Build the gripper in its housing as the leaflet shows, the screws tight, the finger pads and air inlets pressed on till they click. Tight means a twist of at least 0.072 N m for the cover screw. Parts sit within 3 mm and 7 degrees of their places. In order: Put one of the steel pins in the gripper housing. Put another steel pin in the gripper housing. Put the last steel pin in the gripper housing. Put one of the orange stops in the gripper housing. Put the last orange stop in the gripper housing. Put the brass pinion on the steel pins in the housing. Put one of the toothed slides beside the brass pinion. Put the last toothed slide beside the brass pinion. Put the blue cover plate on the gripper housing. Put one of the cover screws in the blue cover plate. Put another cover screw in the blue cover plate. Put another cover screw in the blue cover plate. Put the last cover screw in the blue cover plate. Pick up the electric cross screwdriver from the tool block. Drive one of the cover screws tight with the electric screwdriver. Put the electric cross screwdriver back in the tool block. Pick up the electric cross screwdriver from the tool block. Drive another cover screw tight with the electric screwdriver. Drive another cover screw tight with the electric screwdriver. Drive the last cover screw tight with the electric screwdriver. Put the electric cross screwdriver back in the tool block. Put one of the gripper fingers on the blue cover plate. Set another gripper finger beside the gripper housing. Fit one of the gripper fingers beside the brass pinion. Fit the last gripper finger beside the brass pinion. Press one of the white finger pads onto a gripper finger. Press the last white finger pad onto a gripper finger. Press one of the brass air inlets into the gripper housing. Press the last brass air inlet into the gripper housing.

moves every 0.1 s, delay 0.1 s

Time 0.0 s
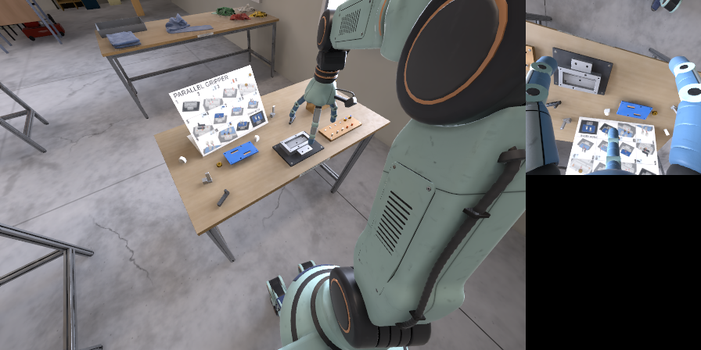C554 R542596371501600500405501469142t500418647i571541647m429541647e544514287

hold
B501499500
B502496501
B504493503
B506489505
B509485506
B511482507
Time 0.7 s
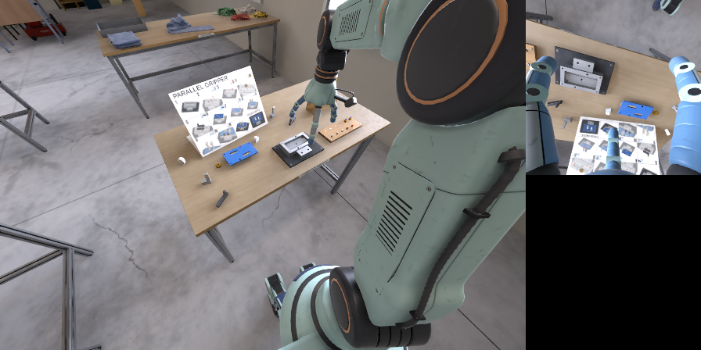C554 R542596371501600500405501469142t500418647i571541647m429541647e544514288

B512479509
B514476510
B516474511
B517471512
B518469513
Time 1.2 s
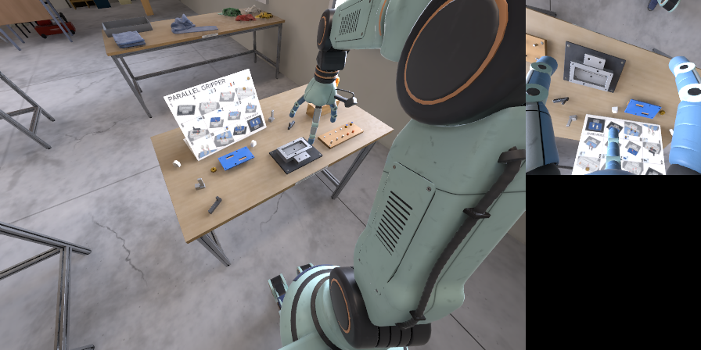C554 R542596371501600500405501469142t500418647i571541647m429541647e543514287

B519467514
B521466515
B522464515
B522463515
B522463515
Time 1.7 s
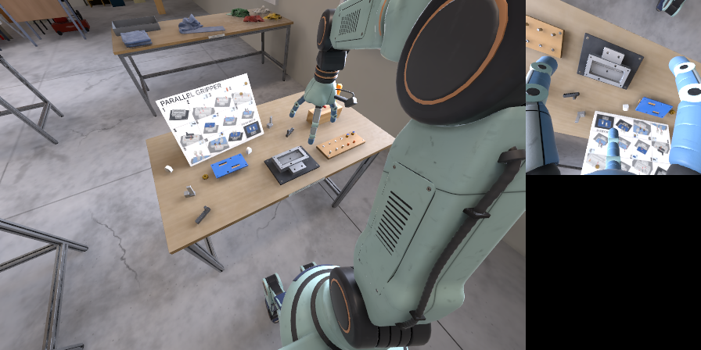C554 R542596371501600500405501469142t500418647i571541647m429541647e545514289

B522463516
B522463516
B522463515
B522463515
B521465515
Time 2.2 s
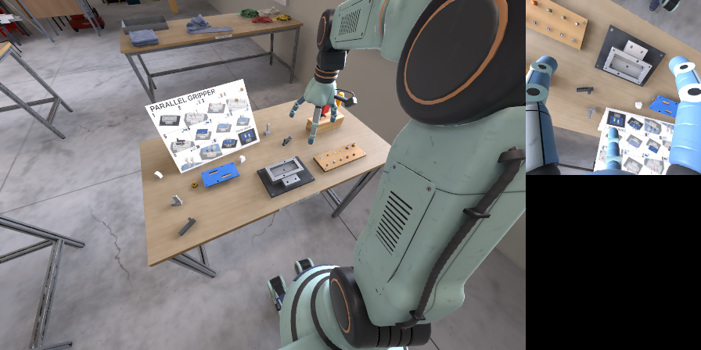C554 R542596371501600500405501469142t500418647i571541647m429541647e545514289

B520467514
B519468513
B517470512
B516472512
B515475511
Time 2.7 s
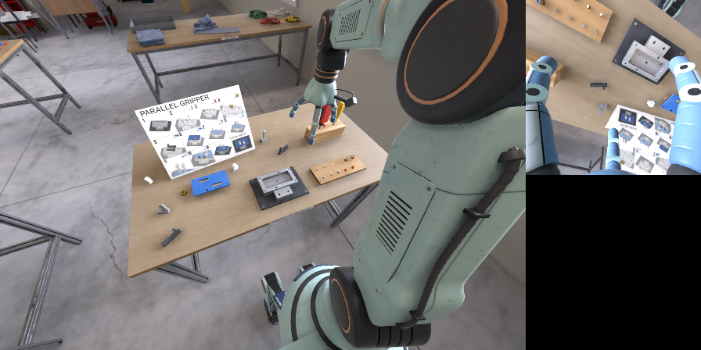C554 R542596371501600500405501469142t500418647i571541647m429541647e544514288

B513478509
B511481508
B509484507
B507487505
B505491503
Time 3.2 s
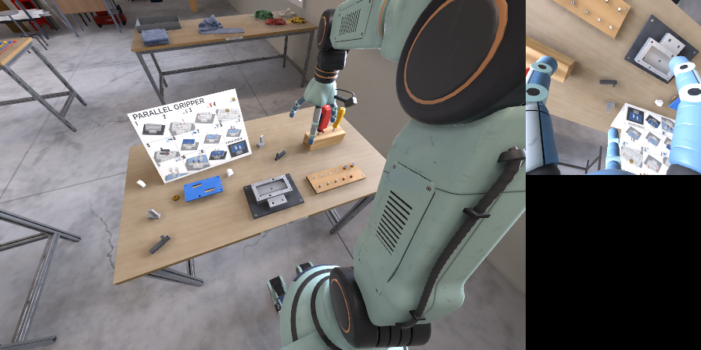C554 R542596371501600500405501469142t500418647i571541647m429541647e543514287

B503495502
hold
hold
hold
hold
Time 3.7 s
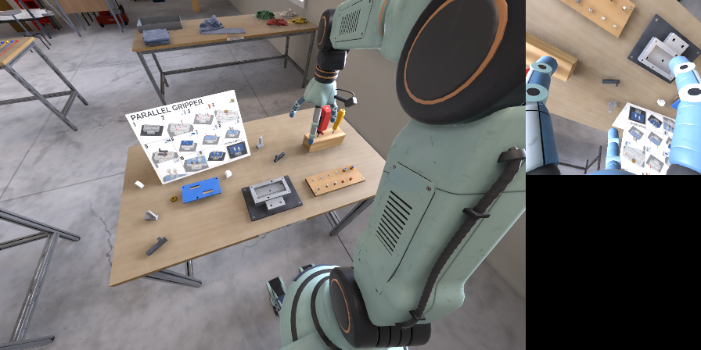C554 R542596371501600500405501469142t500418647i571541647m429541647e544514287

hold
hold
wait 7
Rt500501500i499500500m501500500
R501500498500502500500t500512500i490494500m510494500
R502500497500505500500
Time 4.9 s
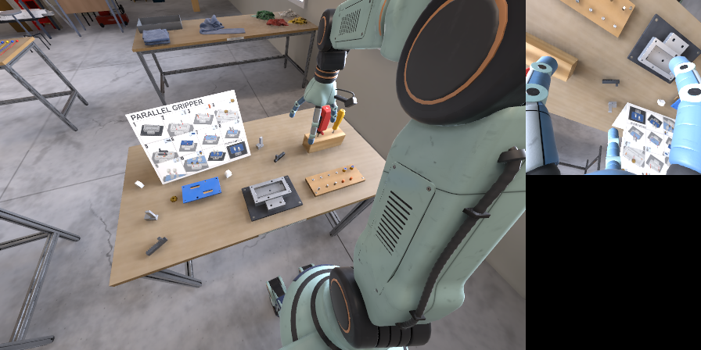C554 R542596371501600500405501470141t500421647i568539647m432539647e544514286

R503501495500508500500t500511499i491495499m509495499
R504503494500509500500t500507499i491495499m509495499
R504504494500510500500t500506500i490495500m510495500
R504505494500510500500t500505500i490494500m510494500
R505505494500510500500t500506500i489494500m511494500
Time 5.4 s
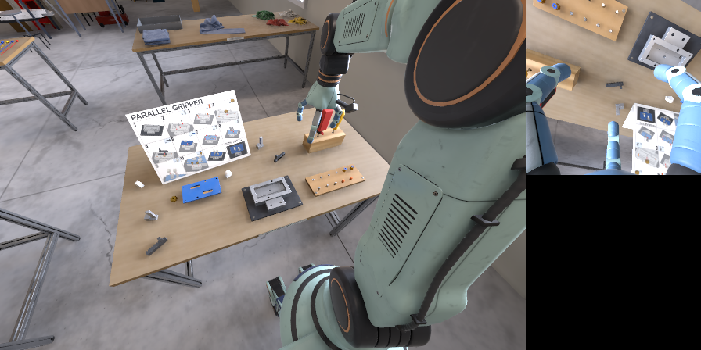C554 R544597368501600500401501485110t500435647i554531647m446531647e544513285

R505505494500510500500t500507500i490494500m510494500
R504506494500510500500t500508500i490494500m510494500
R504506494500510500500t500508500i490494497m510494497
R504506493499510500500t500508500i490494493m510494493
R504506493499510500500t500509500i490494489m510494489
